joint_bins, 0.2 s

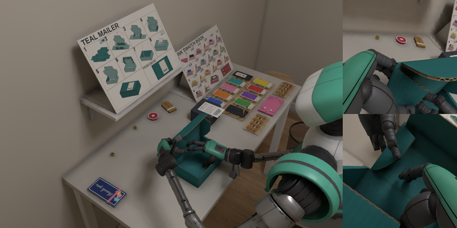R joints 11 18 -49 110 -54 -41 69, 493 32 58, 70 19 -69, 67 16 73, 96, tips 15 -12 123, 24 104 125, 6 107 125, -10 40 66, -21 39 59. L joints 37 43 -35 97 84 -43 31, 554 84 128, -10 -81 -57, -99 12 0, 38, tips 14 -9 124, 24 -63 125, 6 -63 125, -10 -40 66, -21 -39 60. Torso joints 255. Base. Camera -13 855 1112, 47 -60 -64, -80 -60 -1

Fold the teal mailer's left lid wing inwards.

128 128 128 128 128 128 128 255 128 128 128 128 128 128 128 128 128 128 128 128 128 128 128 129 127 127 127 127 128 128 88 128 128 128 128 130 128 128 130 128 128 128 128 128 128 128 128 128 128 128
